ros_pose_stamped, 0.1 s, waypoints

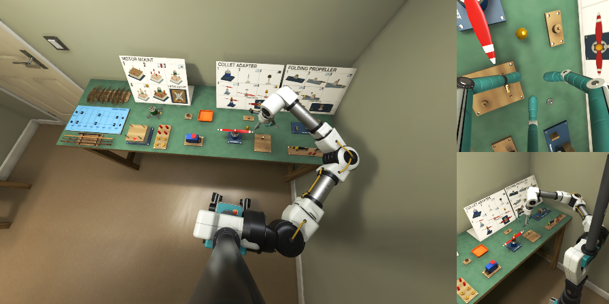R 627 -109 123, 29 -1 -96, 75 -62 24, 40, tips 0 -27 200, 22 13 200, -23 13 199. Base. Camera 96 4 943, 35 7 -93, 17 -98 0
pose: {position: {x: 0.6265, y: -0.1089, z: 0.1230}, orientation: {x: 0.891, y: 0.430, z: 0.131, w: 0.071}}
gripper: {position: 0.0397}
thumb: {thumb_x: 0.0000, thumb_y: -0.0265, thumb_z: 0.1996}
index: {index_x: 0.0224, index_y: 0.0132, index_z: 0.2000}
middle: {middle_x: -0.0227, middle_y: 0.0132, middle_z: 0.1995}
base: {forward: 0.0000, left: 0.0000, turn_left: 0.000}

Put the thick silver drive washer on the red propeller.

pose: {position: {x: 0.6490, y: -0.1672, z: 0.0919}, orientation: {x: 0.862, y: 0.462, z: 0.179, w: 0.109}}
gripper: {position: 0.0396}
thumb: {thumb_x: 0.0000, thumb_y: -0.0266, thumb_z: 0.1996}
index: {index_x: 0.0229, index_y: 0.0129, index_z: 0.2000}
middle: {middle_x: -0.0222, middle_y: 0.0124, middle_z: 0.1995}
base: {forward: -0.0004, left: 0.0000, turn_left: -0.001}
